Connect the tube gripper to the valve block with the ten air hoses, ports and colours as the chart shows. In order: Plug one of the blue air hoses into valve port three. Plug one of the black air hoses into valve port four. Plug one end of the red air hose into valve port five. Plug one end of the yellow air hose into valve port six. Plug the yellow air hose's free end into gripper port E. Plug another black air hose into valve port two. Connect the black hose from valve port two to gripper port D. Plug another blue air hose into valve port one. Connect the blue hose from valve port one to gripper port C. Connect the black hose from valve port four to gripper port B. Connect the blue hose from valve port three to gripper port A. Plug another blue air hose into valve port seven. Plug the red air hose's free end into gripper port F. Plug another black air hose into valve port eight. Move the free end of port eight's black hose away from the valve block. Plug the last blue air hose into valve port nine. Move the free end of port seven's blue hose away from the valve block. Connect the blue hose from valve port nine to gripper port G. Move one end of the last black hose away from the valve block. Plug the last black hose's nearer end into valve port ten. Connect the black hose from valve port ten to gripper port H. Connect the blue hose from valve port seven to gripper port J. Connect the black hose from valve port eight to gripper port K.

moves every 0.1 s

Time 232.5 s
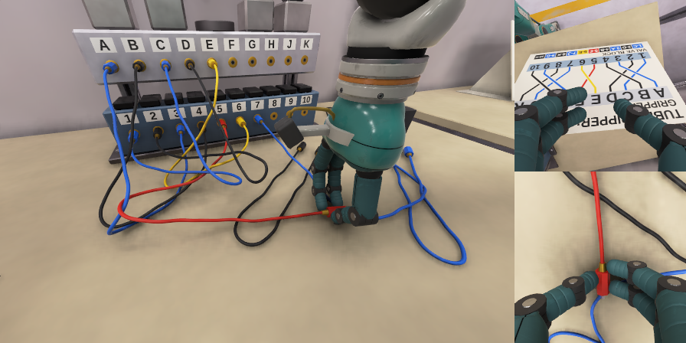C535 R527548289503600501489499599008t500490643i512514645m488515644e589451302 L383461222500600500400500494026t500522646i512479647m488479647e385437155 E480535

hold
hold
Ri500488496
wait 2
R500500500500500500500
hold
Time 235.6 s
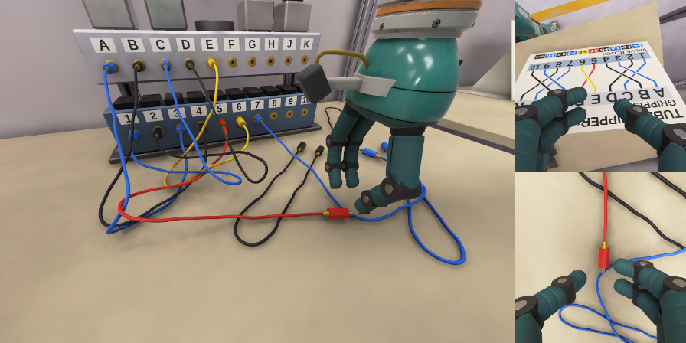C535 R531537288500600499488501599027t500477646i512521646m488521646e597446297 L383461222500600500400500494026t500522646i512479647m488479647e385437155 E480535

hold
R497505501497502499500
R495511502495505498500t500501500
R493517503494506497500t500503499i500499500m500499500
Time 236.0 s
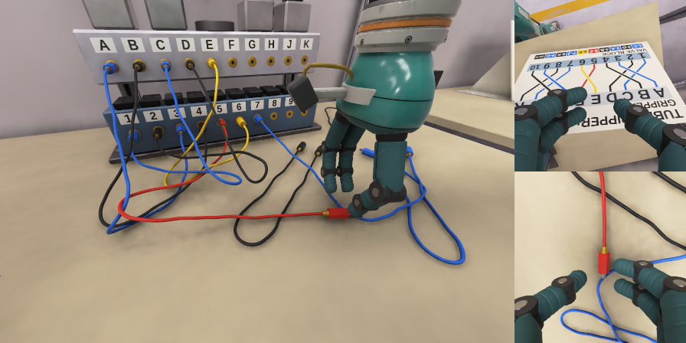C535 R529541288502600494493506600026t500478646i512521646m488521646e595447299 L383461222500600500400500494026t500522646i512479647m488479647e385437155 E480535

R493521503494506497500t500503500i500497500m500497500
R496519502496504498500t500502500i500498500m500498500
R499514501498502499500t500502500
R500507500i500499500m500499500e497501502
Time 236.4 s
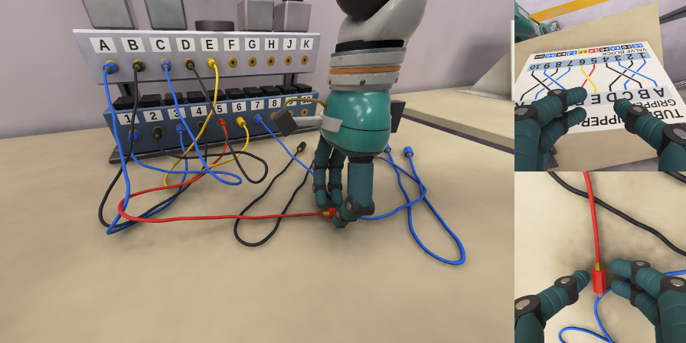C535 R527547289504599489499511599020t500481645i512518646m488518645e590452302 L383461222500600500400500494026t500522646i512479647m488479647e385437155 E480535

Rt500502499
Rm500500501
hold
hold
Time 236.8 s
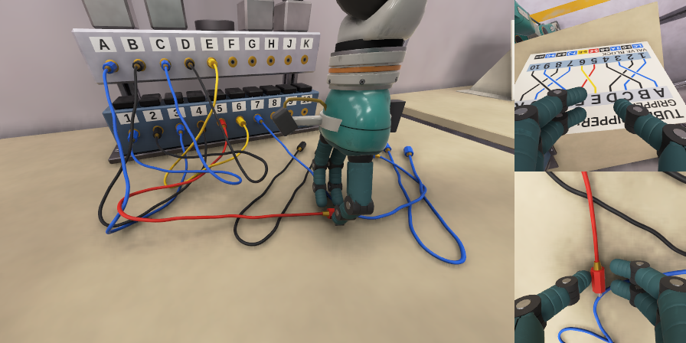C535 R527547290504599489499511599018t500482645i512518646m488518645e590451302 L383461222500600500400500494026t500522646i512479647m488479647e385437155 E480535

hold
hold
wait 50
R501505497500500501500
R501508495505499500500
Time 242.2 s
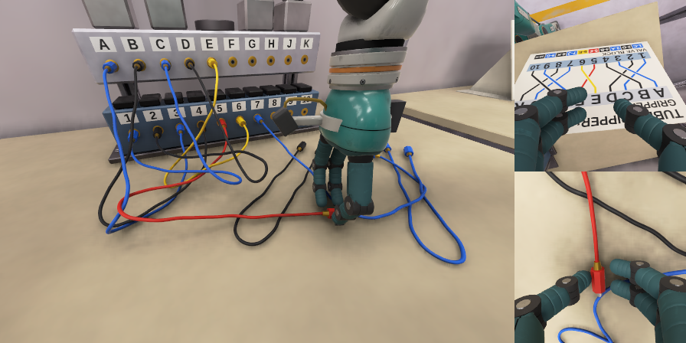C535 R527547290504599490499510600018t500483645i512518646m488518645e590451302 L383461222500600500400500494026t500522646i512479647m488479647e385437155 E480535

R501510493509499500500
R501510493506500500500i500501501
R501509494501500500500i500500501
hold
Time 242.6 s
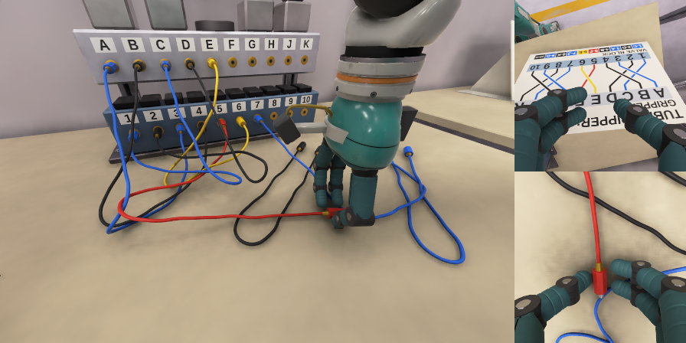C535 R527547289504600501499499600019t500483644i512519645m488519645e588451302 L383461222500600500400500494026t500522646i512479647m488479647e385437155 E480535

hold
R501507496t500504499i500496500m500496500
R501505496t500510496i500491498m500491498
Rt500516493i500486496m500486496
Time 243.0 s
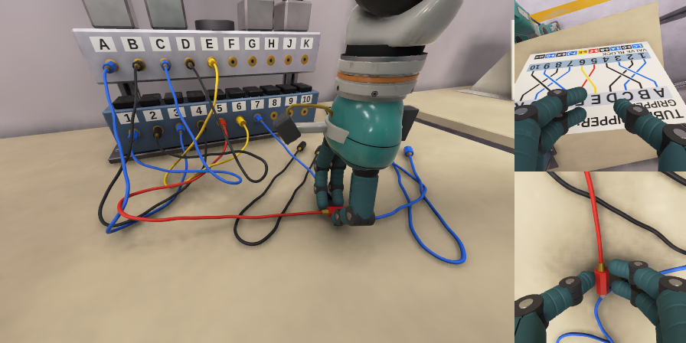C535 R527547289504600501498499600011t500488642i512515645m488518645e588451302 L383461222500600500400500494026t500522646i512479647m488479647e385437155 E480535

hold
Rm500487497
Rt500510496i500489497
hold
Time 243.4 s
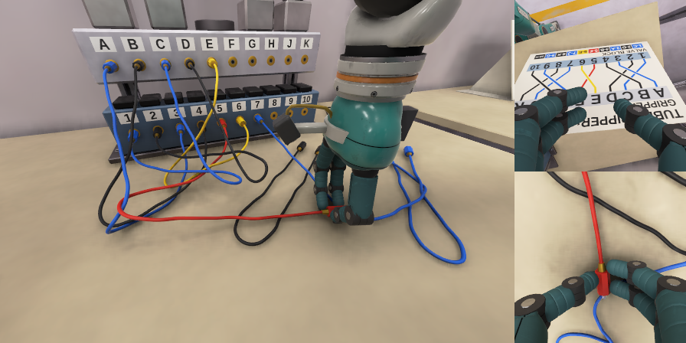C535 R527547289504600501498499600008t500490642i512514645m488516645e588451302 L383461222500600500400500494026t500522646i512479647m488479647e385437155 E480535

Ri500489496
R500500500500500500500t500511495m500487496
hold
hold
